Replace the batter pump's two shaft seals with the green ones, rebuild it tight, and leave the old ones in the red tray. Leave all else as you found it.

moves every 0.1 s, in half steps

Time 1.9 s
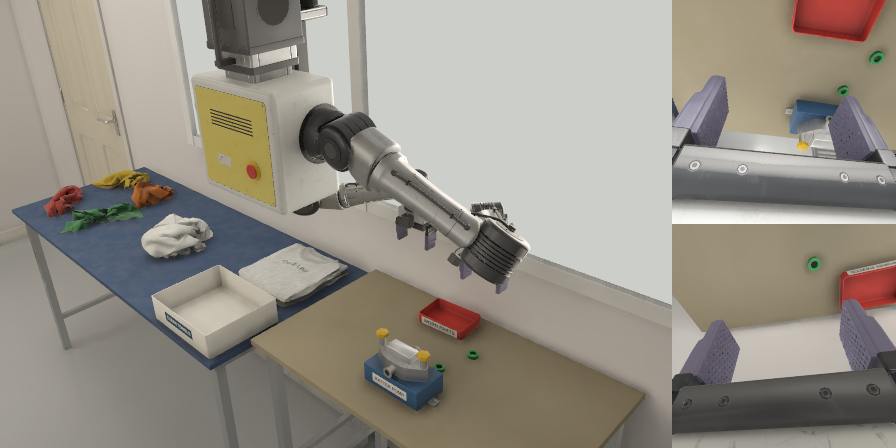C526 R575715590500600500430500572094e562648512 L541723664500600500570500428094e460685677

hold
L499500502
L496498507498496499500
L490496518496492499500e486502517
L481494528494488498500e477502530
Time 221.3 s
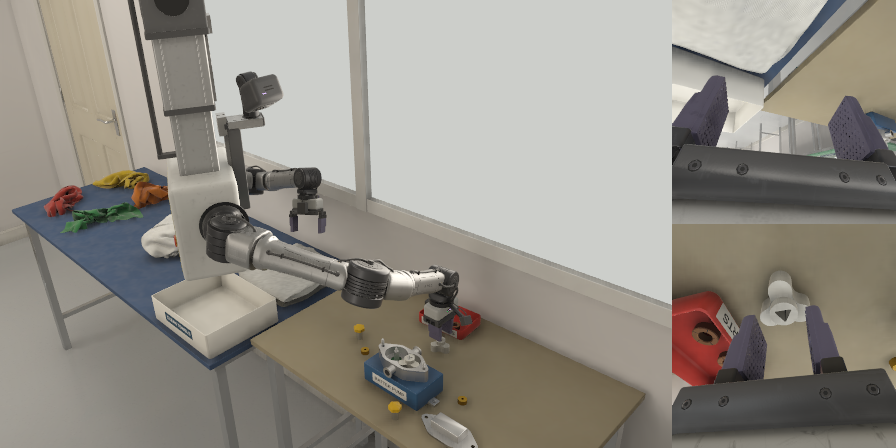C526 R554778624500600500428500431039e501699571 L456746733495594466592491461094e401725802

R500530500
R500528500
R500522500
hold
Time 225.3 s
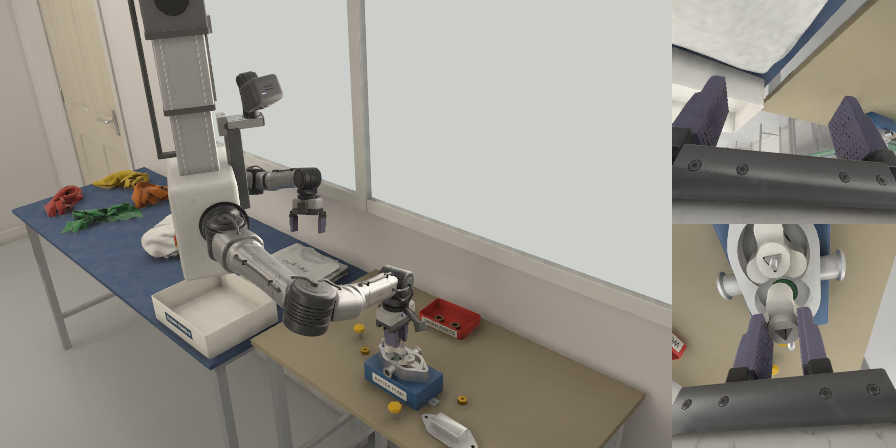C526 R520757590500600500428500431026e470686530 L456746733495594466592491461094e401725802

R500512500
R500512500
R500510500
R500510500
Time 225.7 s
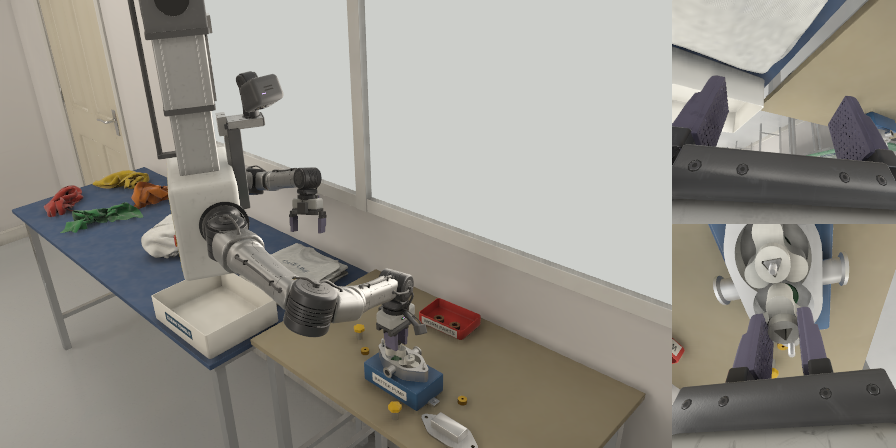C526 R520760590500600500428500431026e471687531 L456746733495594466592491461094e401725802

R500512500
R500512500
R500510500
R500510500
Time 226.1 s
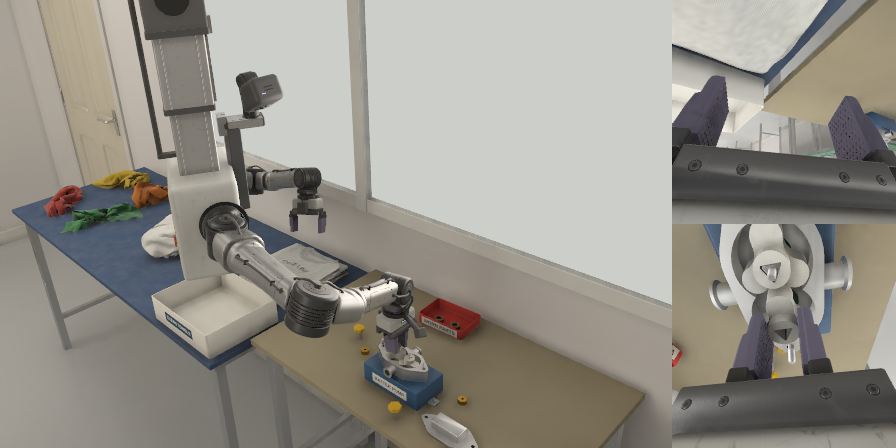C526 R520762590500600500428500431026e471688531 L456746733495594466592491461094e401725802

R500512500
R500512500
R500512500
R500510500
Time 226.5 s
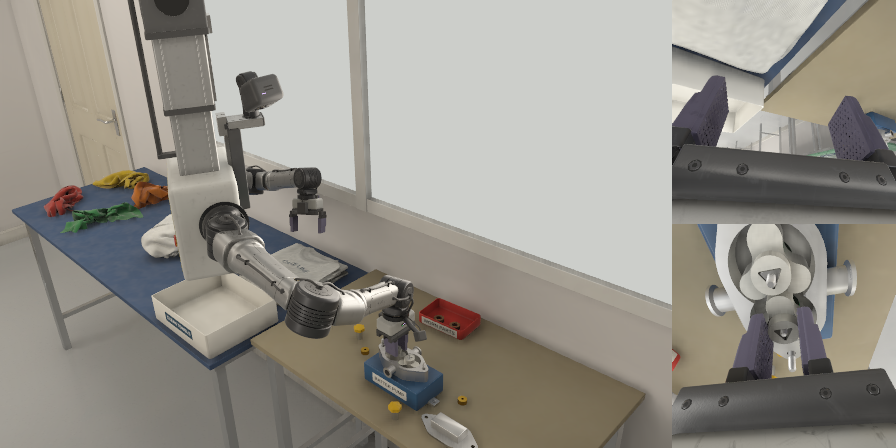C526 R520765590500600500428500431026e471688531 L456746733495594466592491461094e401725802

R500510500
R500510500
R500512500
R500512500
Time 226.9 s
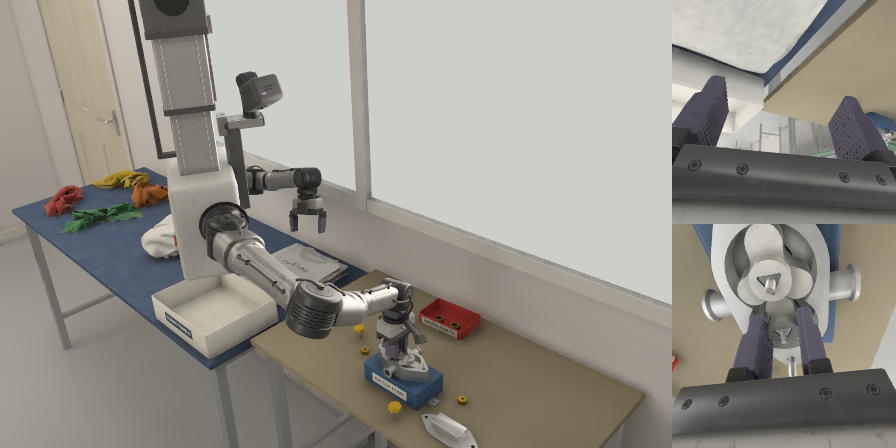C526 R520766590500600500428500431026e472689532 L456746733495594466592491461094e401725802

R500500500
hold
hold
hold
hold
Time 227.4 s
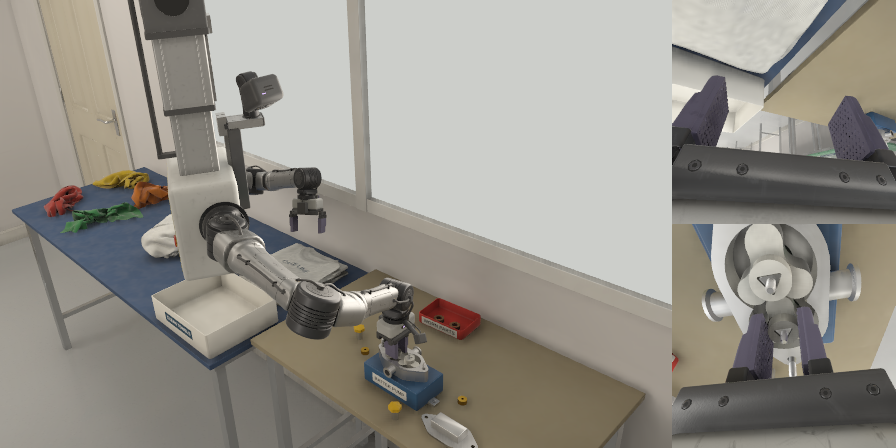C526 R520766590500600500428500431026e472689532 L456746733495594466592491461094e401725802

hold
R500500500500500500510
hold
hold
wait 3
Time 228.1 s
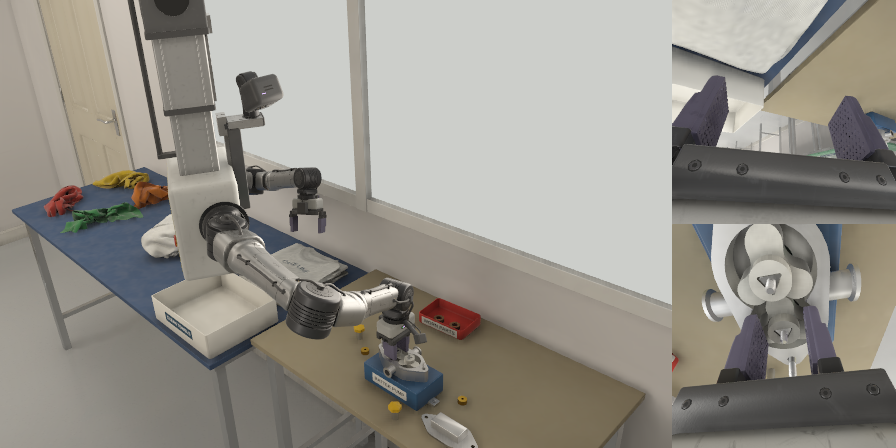C526 R520766590500600500428500431036e472689532 L456746733495594466592491461094e401725802

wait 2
R500484500
R501466498500498500500
R512446492500494500500
R528440482500486500503
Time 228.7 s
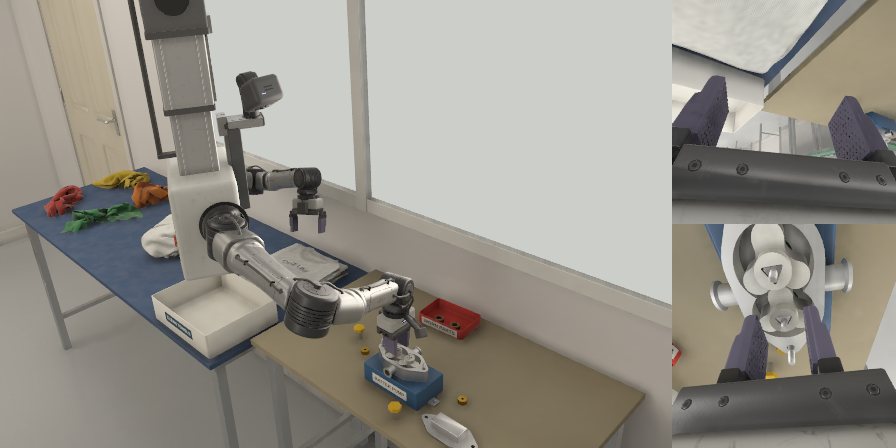C526 R520760590500600500429500430036e471687531 L456746733495594466592491461094e401725802

R560456467500472500500
R588484449500458500500
R606504440500450500500
R607512439500448500500
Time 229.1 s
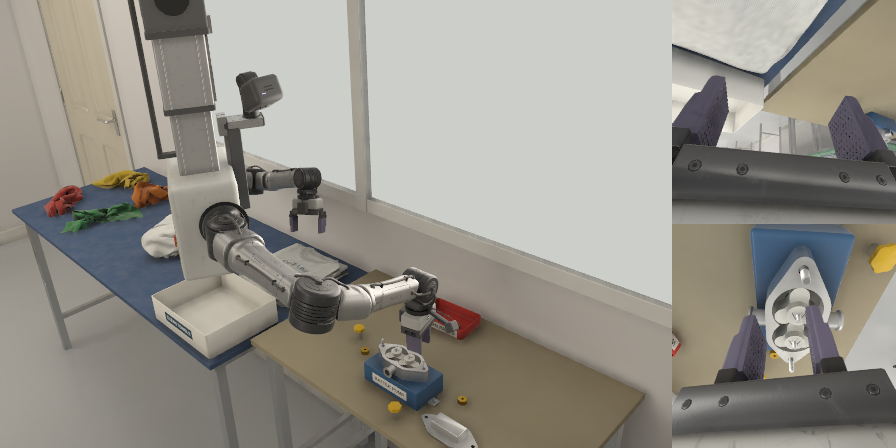C526 R533755582500600500446500416039e474686533 L456746733495594466592491461094e401725802

R607522439500448500500e546506542
R602534442498450499500e554514551
R581554454498462499500e548524551
R554576470498474499500
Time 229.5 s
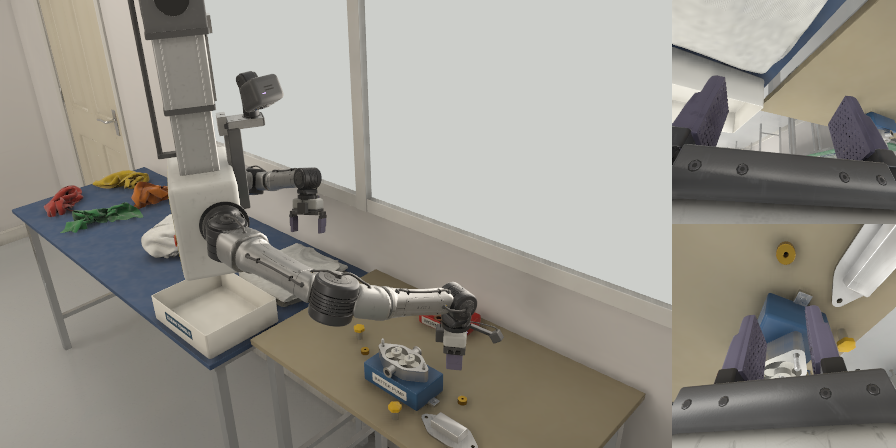C526 R555760570499600500478500402039e484689543 L456746733495594466592491461094e401725802

R527592484500486497500
R511594493500494497500
R501576498
R500552500
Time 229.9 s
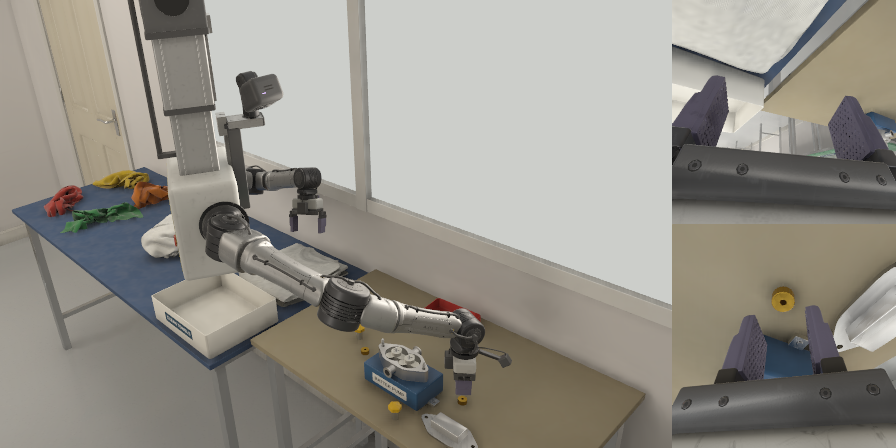C526 R560777567500600500487500401039e488698549 L456746733495594466592491461094e401725802

R500524500
R500508500
R500500500500500500500
hold
R500502500
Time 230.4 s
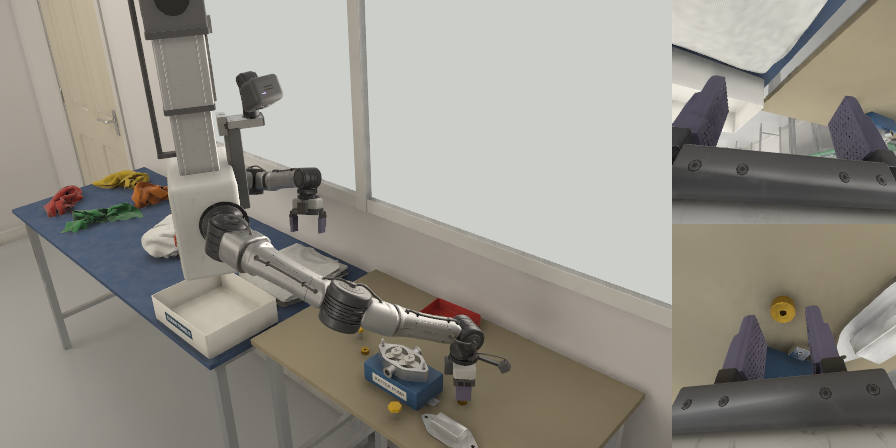C526 R560782567500600500487500401039e488700550 L456746733495594466592491461094e401725802

R500508500
R499516502
R499526502
R502532501
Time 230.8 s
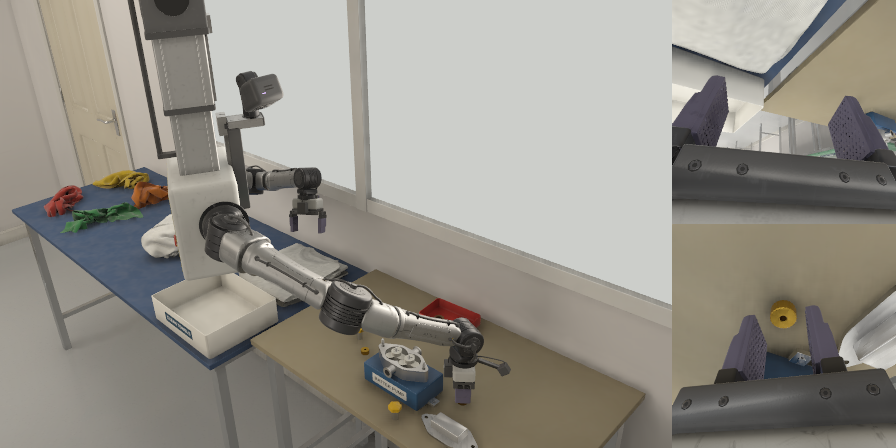C526 R560785567500600500487500401039e489702551 L456746733495594466592491461094e401725802

R500528500
R500520500
R501510498
hold
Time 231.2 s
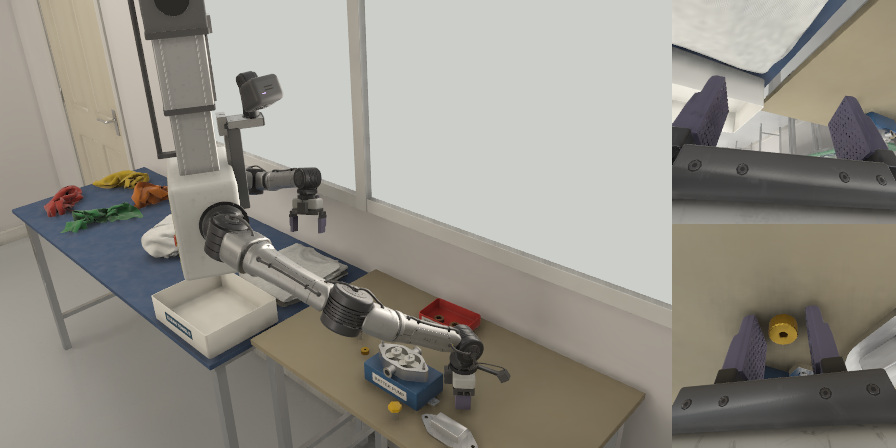C526 R560790567500600500487500401039e489705553 L456746733495594466592491461094e401725802

hold
R500500500500500500474
hold
hold
hold
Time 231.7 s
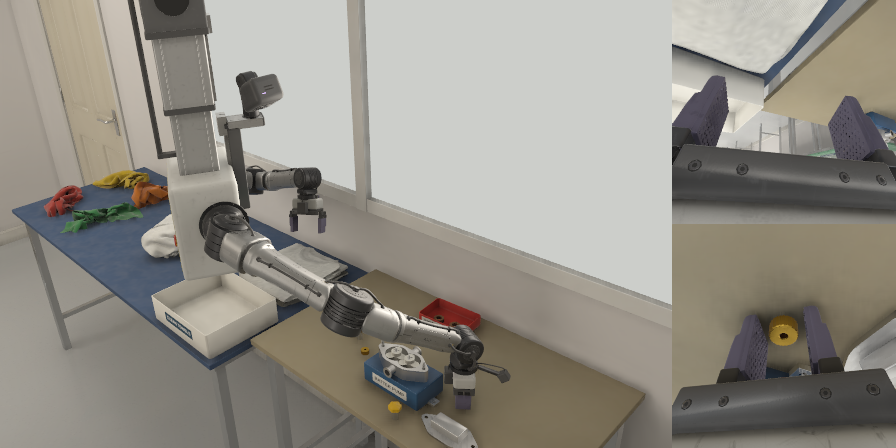C526 R560790567500600500487500401036e489705553 L456746733495594466592491461094e401725802

hold
hold
hold
hold
R499484502e502484494
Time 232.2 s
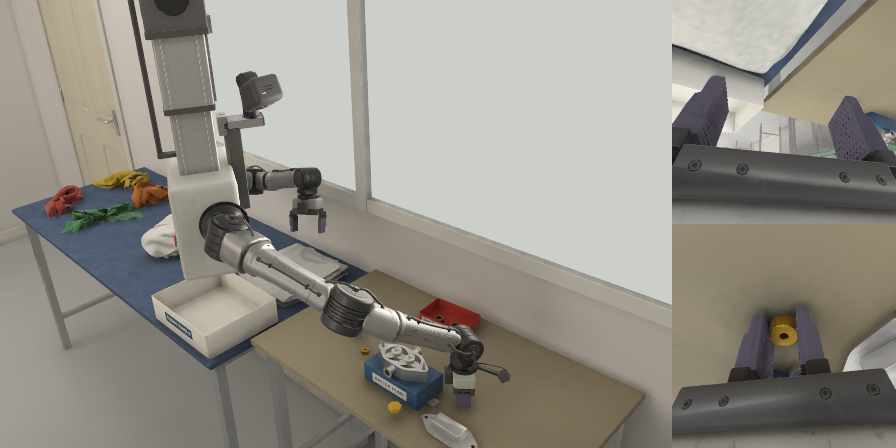C526 R560790567500600500487500401023e489705553 L456746733495594466592491461094e401725802

R500464500
R501434498
R498416499
R493406502500496500500
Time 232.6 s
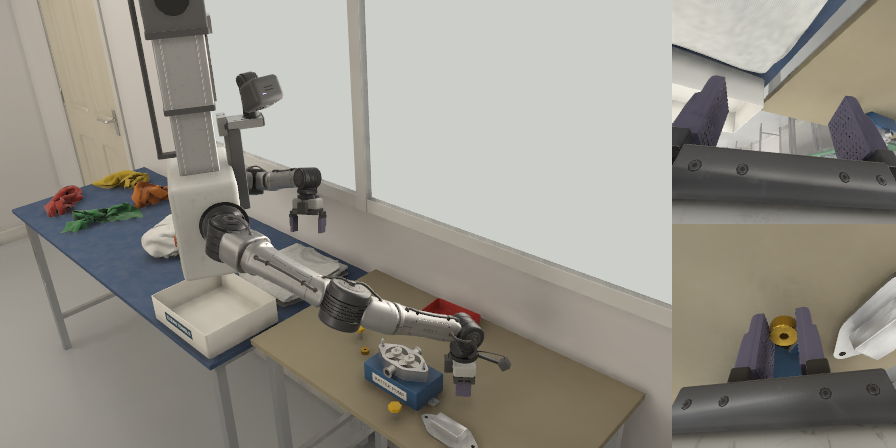C526 R560778567501600500487500401023e488698549 L456746733495594466592491461094e401725802

R485408508500490500500
R462416517499476502500e470454458
R436428529500462503500e458454451
R408446543500446503500
